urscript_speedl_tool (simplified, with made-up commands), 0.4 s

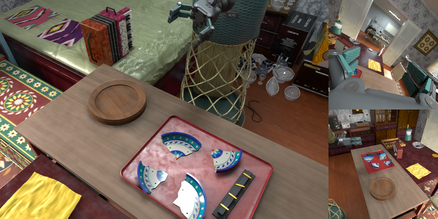R 67 408 742, -65 7 -75, -74 -29 61, 112. Camera 829, 1 73 68, 100 -1 0

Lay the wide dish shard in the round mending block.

speedl(in_tool([-0.009, -0.005, 0.005, 0.04, 0.00, 0.01]), a=5)
rq_move(91)
